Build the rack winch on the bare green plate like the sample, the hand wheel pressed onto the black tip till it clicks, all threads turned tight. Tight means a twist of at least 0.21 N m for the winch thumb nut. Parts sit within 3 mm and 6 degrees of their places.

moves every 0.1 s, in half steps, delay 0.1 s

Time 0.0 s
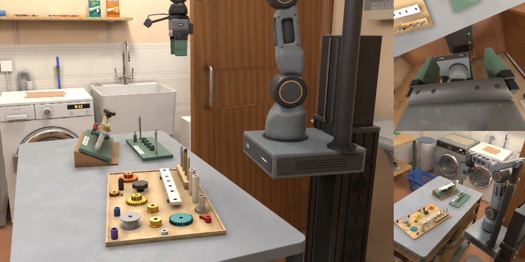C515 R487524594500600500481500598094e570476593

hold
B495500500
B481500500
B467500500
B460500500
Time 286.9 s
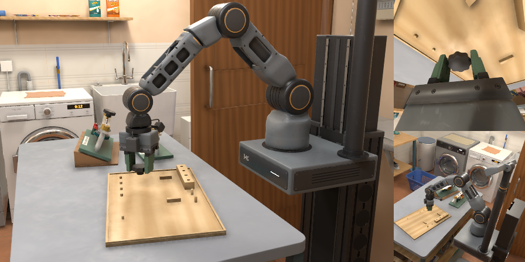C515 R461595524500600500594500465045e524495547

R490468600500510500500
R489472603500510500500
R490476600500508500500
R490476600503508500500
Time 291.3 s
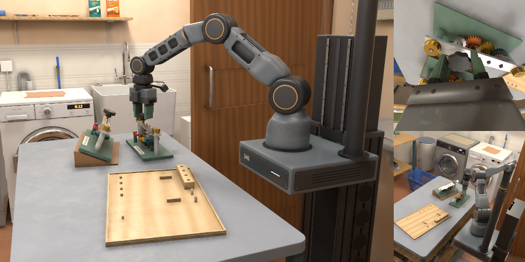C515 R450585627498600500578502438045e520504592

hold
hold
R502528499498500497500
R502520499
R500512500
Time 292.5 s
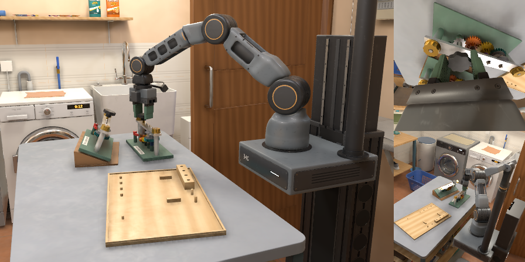C515 R450585627499600499578500438045e520504592

hold
hold
hold
hold
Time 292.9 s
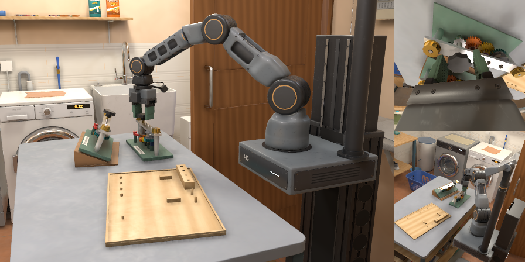C515 R450585627499600499578500438054e520504592

R500488500
R500464500
R506442485500498500500
R519428461500492500500
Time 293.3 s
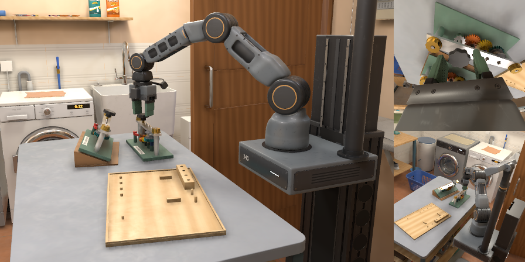C515 R450578626499600499579500438054e522501590

R531432437500486500500
R539450421500482500500
R543464411500480500540
R545472407500480497500
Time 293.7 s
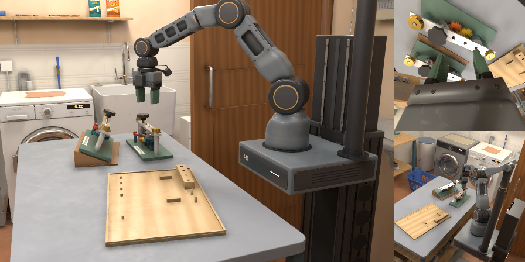C515 R460566607499600500587501450054e533489580

R545472407500480497500
R545474407499480498500
R547474405499480498500
R547474405499480498500
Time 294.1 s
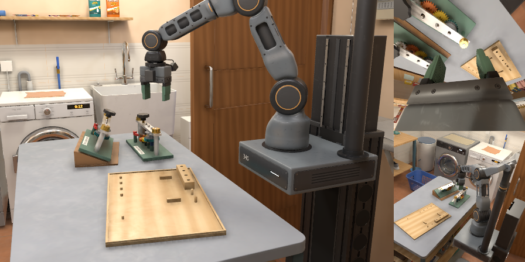C515 R470560586499600500593501464079e546481571

R547472405499480498500
R547472405499480498500
R543480413500480500500
R535490427500484500500
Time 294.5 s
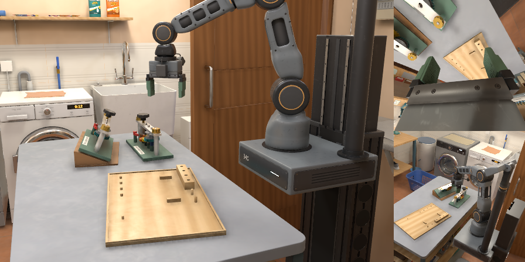C515 R480555567499600500598501479094e558477565

R525500447499488498500
R511510472
R503512490
hold
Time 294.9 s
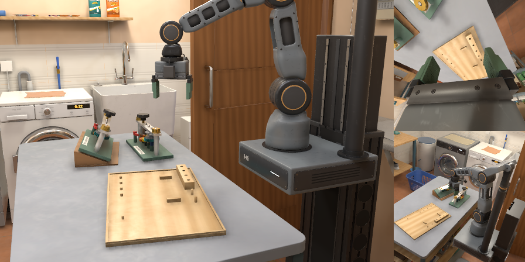C515 R483556562500600500598500482094e561477564

R500502500
hold
hold
R500500500
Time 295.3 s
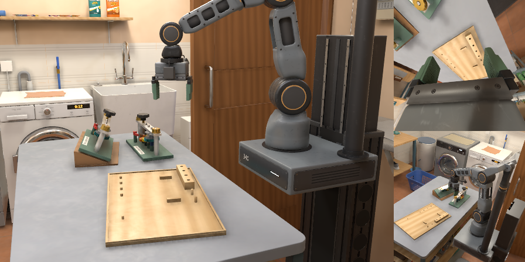C515 R483557562500600500598500482094e561477564

hold
hold
hold
hold
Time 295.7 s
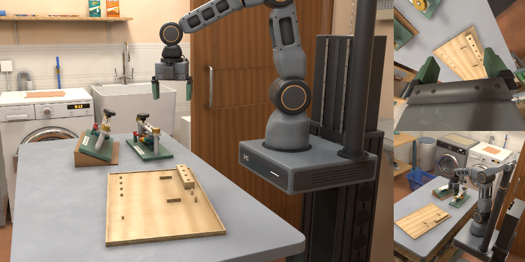C515 R483557562500600500598500482094e561477564

done
